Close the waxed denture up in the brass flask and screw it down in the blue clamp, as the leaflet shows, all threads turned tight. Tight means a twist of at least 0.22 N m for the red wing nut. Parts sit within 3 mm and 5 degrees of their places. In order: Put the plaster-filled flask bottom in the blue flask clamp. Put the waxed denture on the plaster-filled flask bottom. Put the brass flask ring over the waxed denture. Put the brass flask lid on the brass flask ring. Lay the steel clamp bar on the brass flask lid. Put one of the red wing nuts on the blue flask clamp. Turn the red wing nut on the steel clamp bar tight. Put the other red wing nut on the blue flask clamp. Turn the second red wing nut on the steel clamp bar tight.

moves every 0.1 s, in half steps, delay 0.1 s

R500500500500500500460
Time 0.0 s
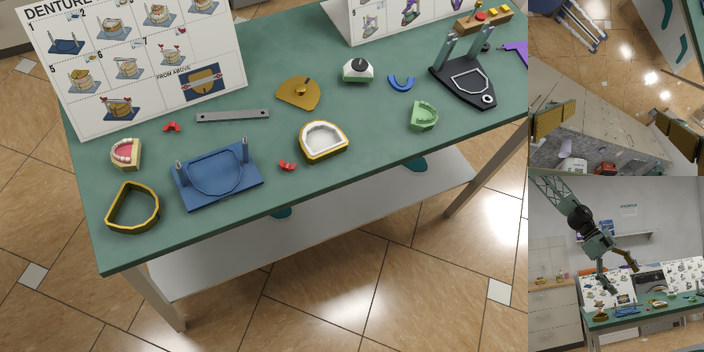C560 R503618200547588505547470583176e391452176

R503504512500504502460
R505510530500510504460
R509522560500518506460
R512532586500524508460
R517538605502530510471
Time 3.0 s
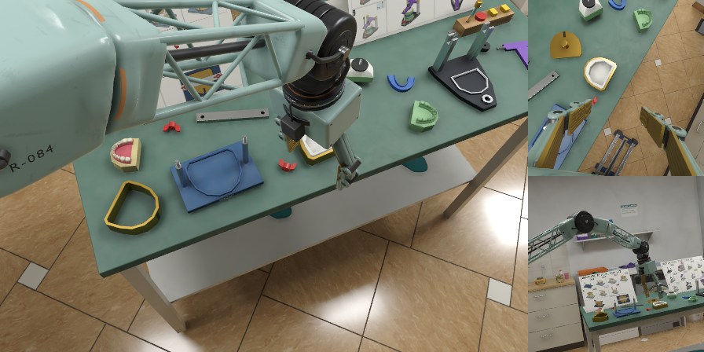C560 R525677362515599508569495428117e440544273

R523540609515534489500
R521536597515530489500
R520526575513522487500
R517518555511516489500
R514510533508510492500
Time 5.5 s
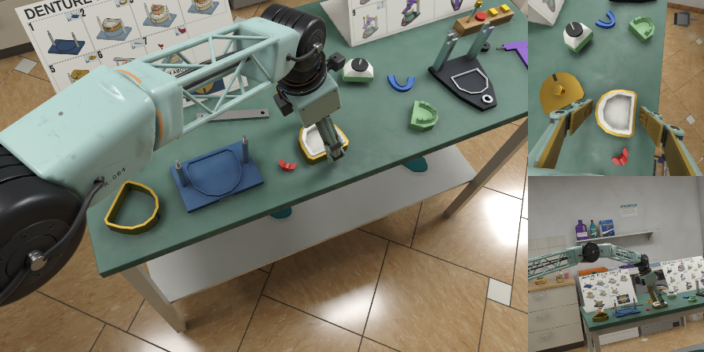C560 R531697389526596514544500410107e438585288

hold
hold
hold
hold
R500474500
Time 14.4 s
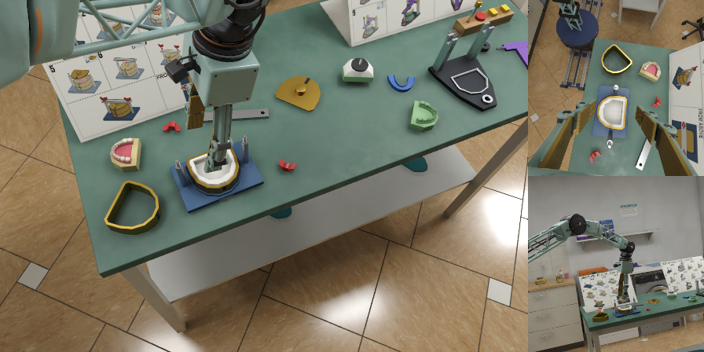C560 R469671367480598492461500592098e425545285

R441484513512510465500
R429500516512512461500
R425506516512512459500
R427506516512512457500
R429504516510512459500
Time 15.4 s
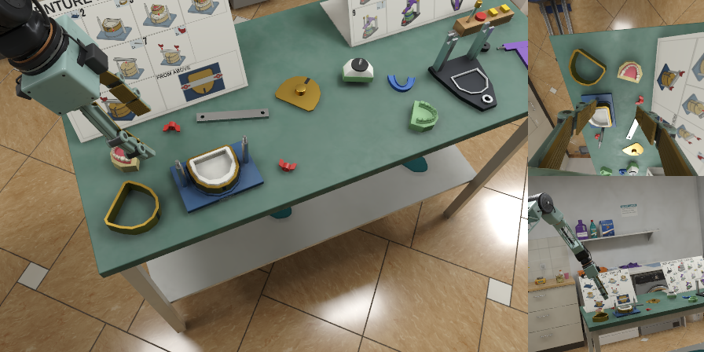C560 R437670374539592508481499598098e381509286

R439508513502512462500
R431508515502514458500
R427514518504514454500
R439534517504512460500
R459560512501508472500
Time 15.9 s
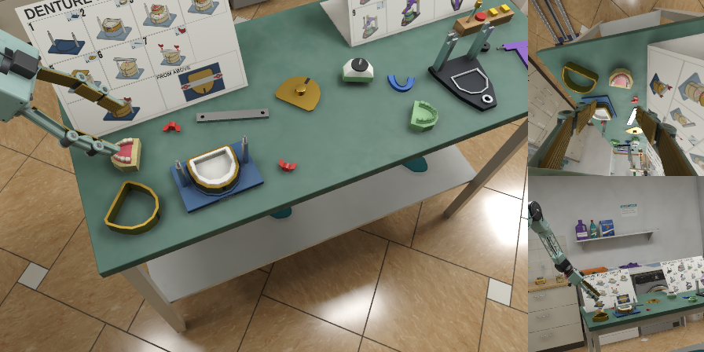C560 R420673377566575507491499600098e357516296

R482566505499504484500
R494554500500502492500
R500528500
hold
hold
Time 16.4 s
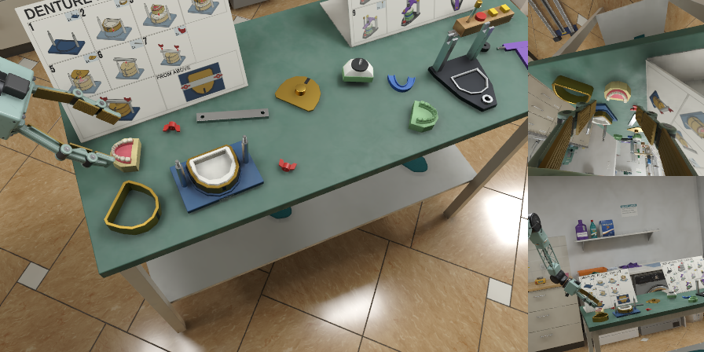C560 R416685378574568504495500600098e349531306

R500498500
hold
hold
R506518502
R510536502
R514542501500500498500
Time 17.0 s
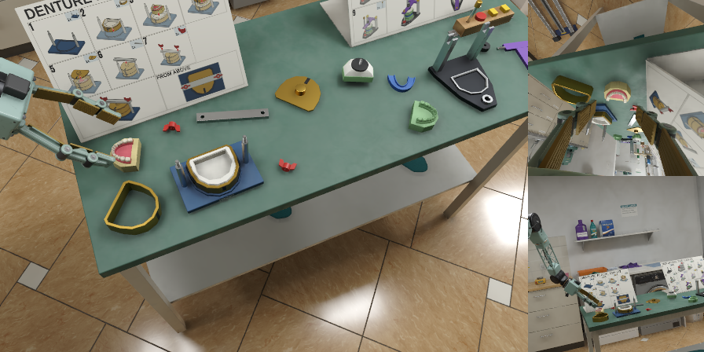C560 R416686378573568505494500600097e349532306

R510532502
R508526500
R506522502
R504514500
hold
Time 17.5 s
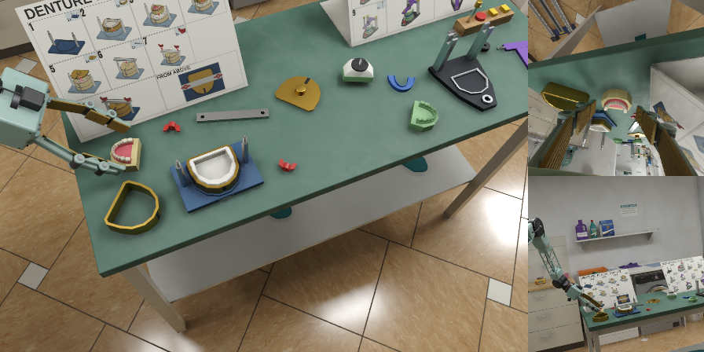C560 R419694378574567504495500600098e351539310

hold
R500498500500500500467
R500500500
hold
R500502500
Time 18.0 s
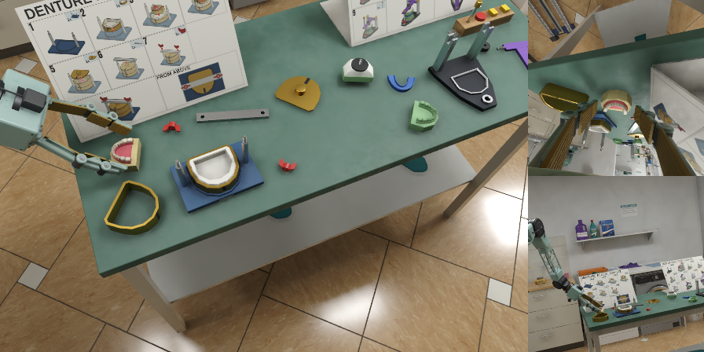C560 R419695378574567504494500600084e351540310

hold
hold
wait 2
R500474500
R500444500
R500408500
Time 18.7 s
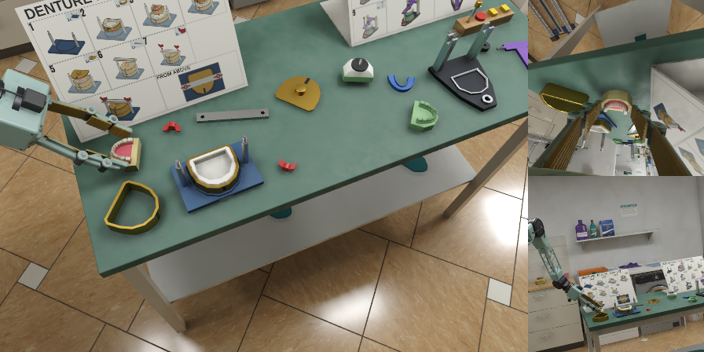C560 R419694379574567504494500600075e351539309

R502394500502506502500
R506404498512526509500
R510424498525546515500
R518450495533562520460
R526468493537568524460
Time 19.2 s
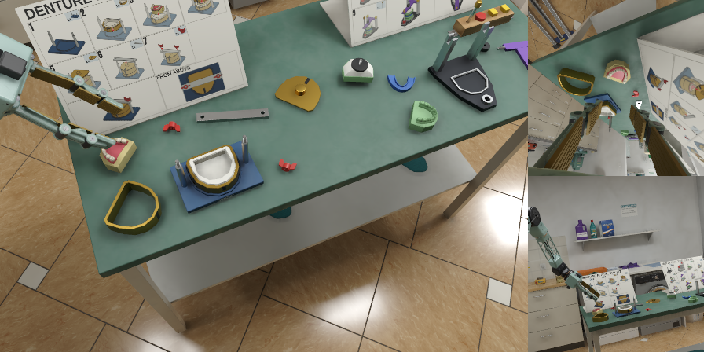C560 R420672378572570502504493600069e352522300

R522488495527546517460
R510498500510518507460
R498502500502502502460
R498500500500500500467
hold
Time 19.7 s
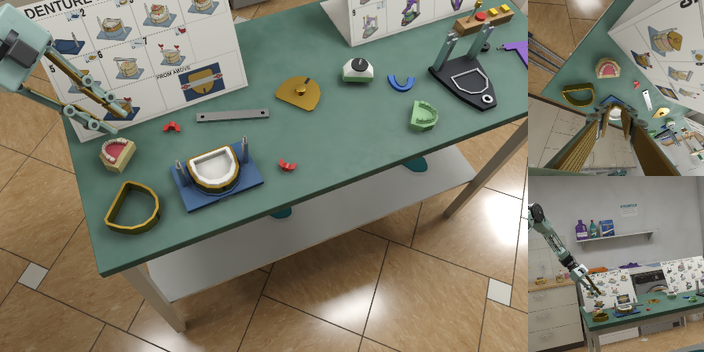C560 R423667377561579493541476588019e359519298

hold
R498506500500514506540
R494514500503530514540
R492526504505548524540
R490532502509558528540
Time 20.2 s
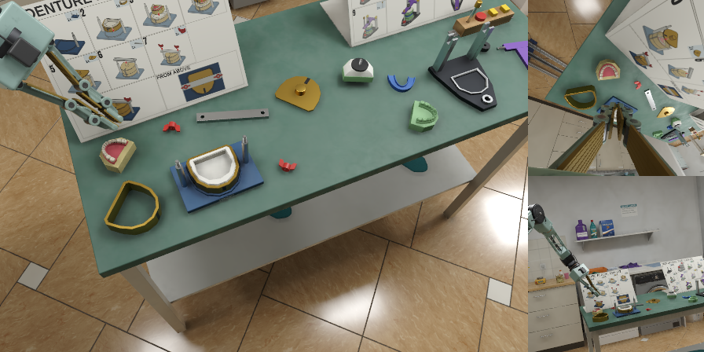C560 R423668377557582488550477583012e360521299

R488534503514568531540
R486538503518572531540
R488536505524574531527
R488538505527576527500
R486534505531574522500
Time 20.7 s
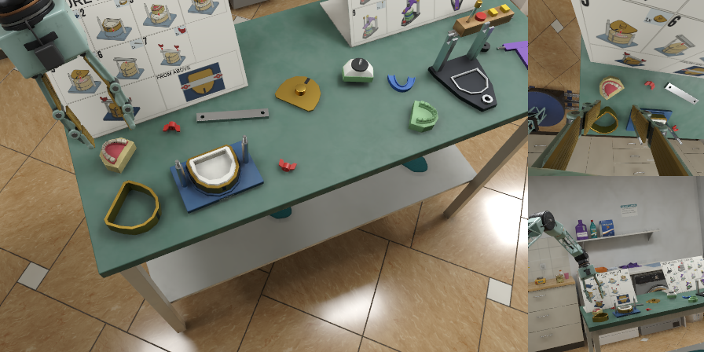C560 R419676378524594476591486538082e374533302

R486532503533572518500
R490526502531564515500
R492520502529554511500
R494518504522540507500
R496512502516528503500
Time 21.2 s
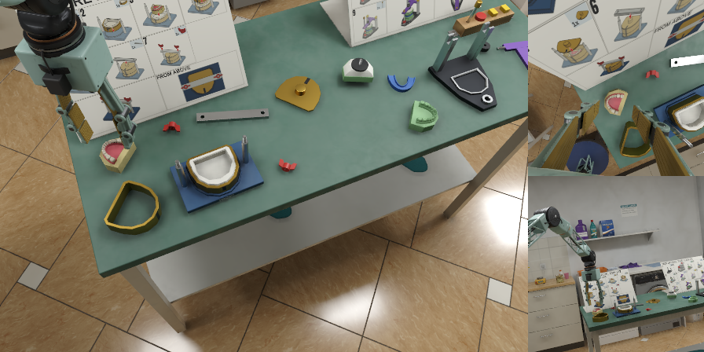C560 R416683379503600491598495482082e384527297

R498506502508514504500
hold
hold
R500500498500500500500
hold
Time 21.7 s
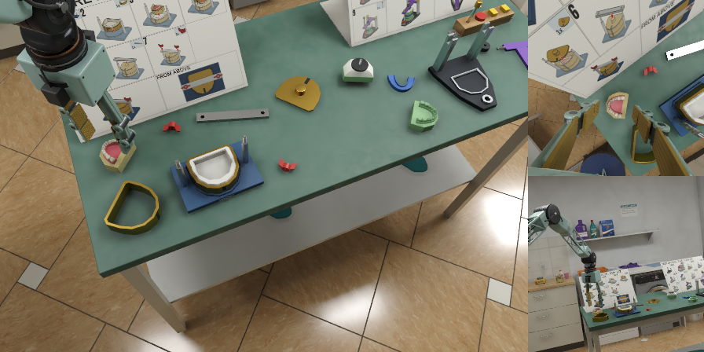C560 R416686380500600500594500466082e386525295

R500500500
R500502500
R500518500
R502534500502500500500
R502540500
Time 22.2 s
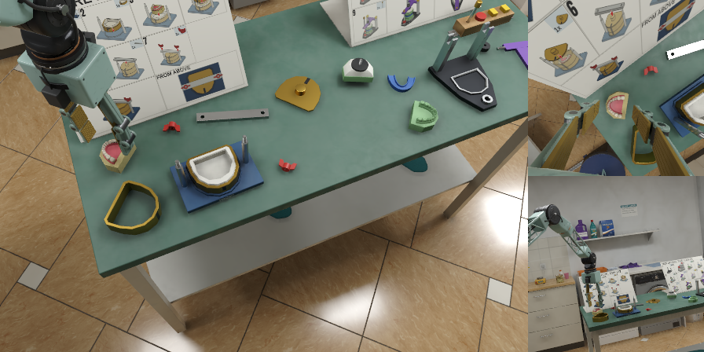C560 R416688379500600500594500466082e386525295

R502530498
R500522500
R500520500
R500514500
hold
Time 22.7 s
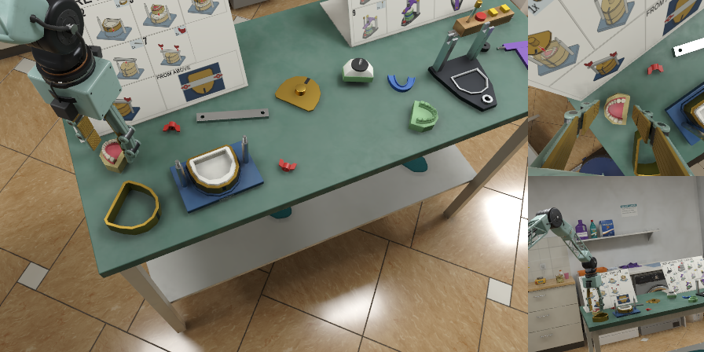C560 R416695379500600500594500466082e387530297

R500500500
R500500500500500500467
hold
R500502500
hold
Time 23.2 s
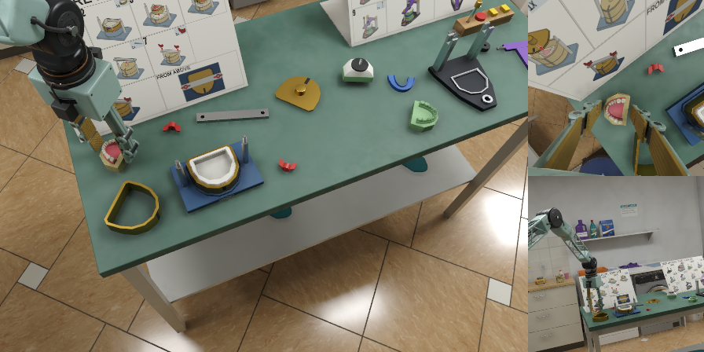C560 R416695379500600500594500466065e387530297

hold
hold
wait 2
R500474500
R500446500
R500408500
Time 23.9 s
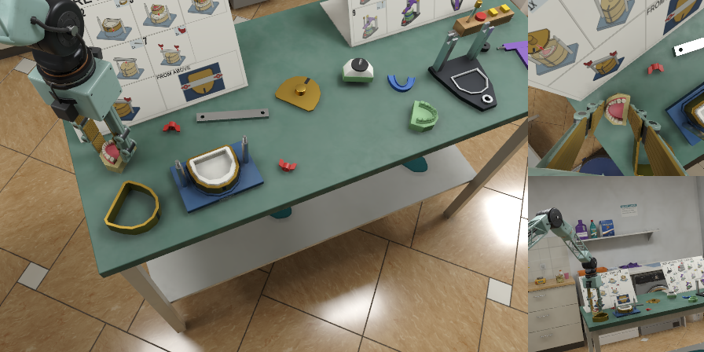C560 R416694379500600500594500466059e387529297

R500390502
R504378500498494500500
R514378497498484500500
R536412492498460502500
R556450489498438502500
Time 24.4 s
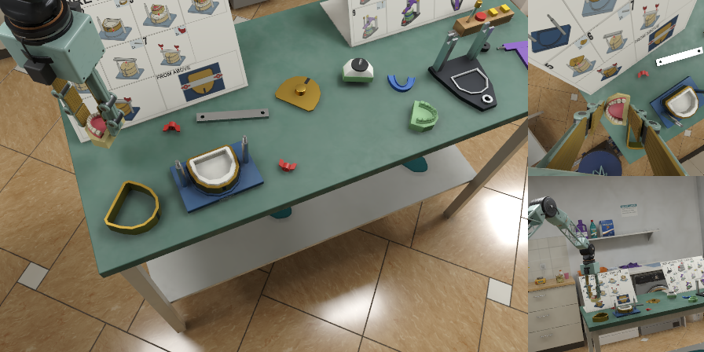C560 R417667379501600501596500470059e384513288

R567486487498426502500
R567498485498424500500
R567504485500424498500
R565504485500422498500
R567502485500422498500
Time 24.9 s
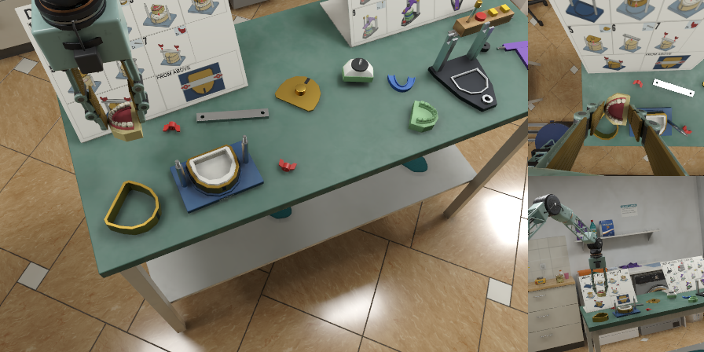C560 R432661376499600500595501532059e393514284

R565502485502424498500
R565502485502424498500
R565504485502424498500
R565504485500422498500
R565502485500422498500
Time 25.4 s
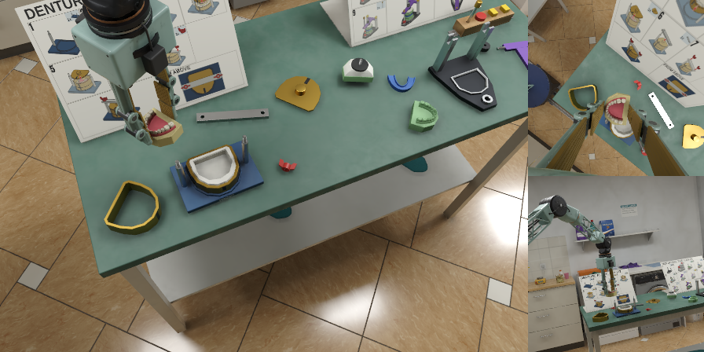C560 R447662372499600500557500582059e402517282

R565502485500422498500
R567502485502424498500
R565504485502424498500
R561508487500430498500
R546532490500446498500
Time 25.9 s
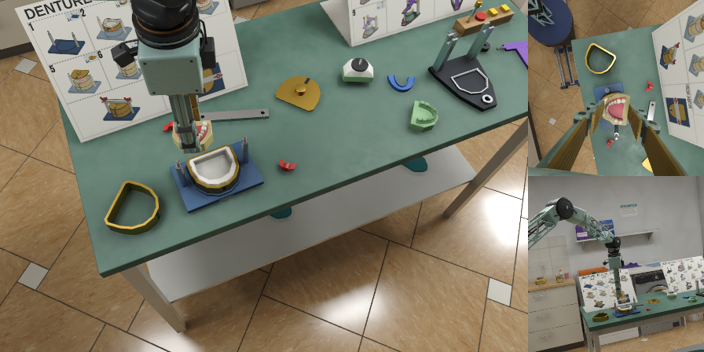C560 R466663368499600500484500599059e412522280

R528560495500468498500
R512566497502486498500
R502548500
R498522500
R498508500
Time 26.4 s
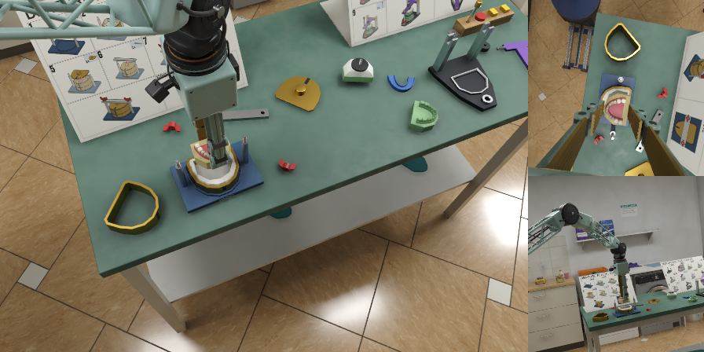C560 R473675367499600500458500591059e418530282

hold
hold
hold
hold
R500518500498500500500
R502536500
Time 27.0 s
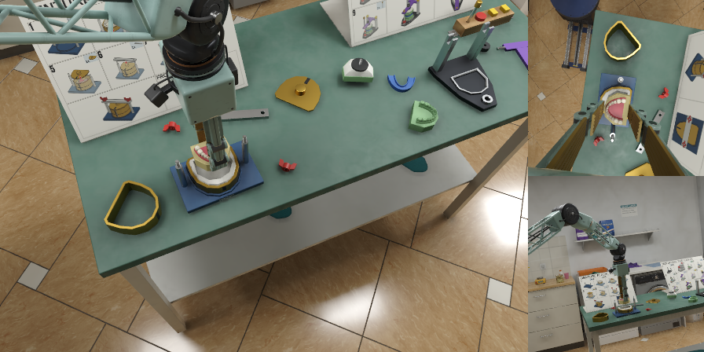C560 R473676367500600500458500591059e417530282

R502542500
R500526500
R500516500
R500518500
R500516500
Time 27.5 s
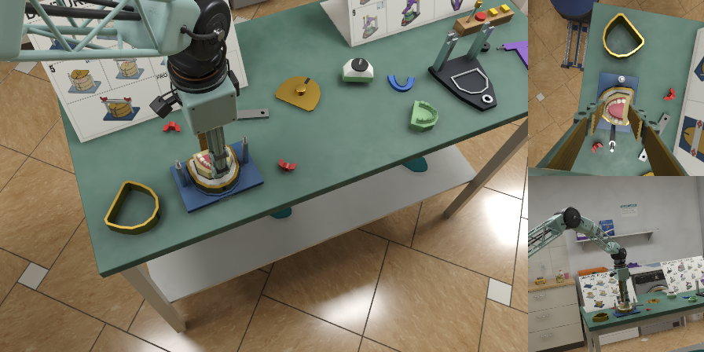C560 R473684367500600499458500591059e419535284

R500514500
R500514500
R500514500
hold
hold
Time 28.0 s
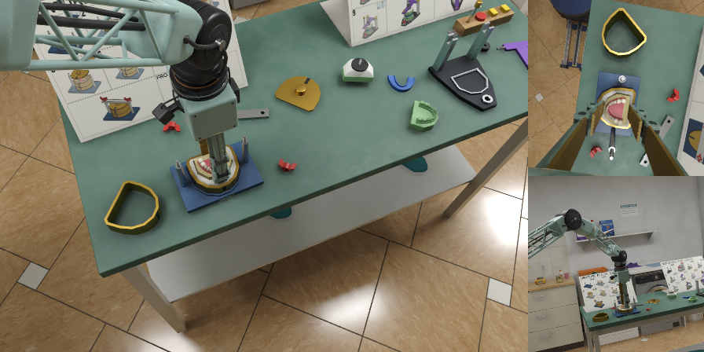C560 R473688367500600499458500591059e419537285

hold
R500502500498500498514
hold
hold
hold
hold
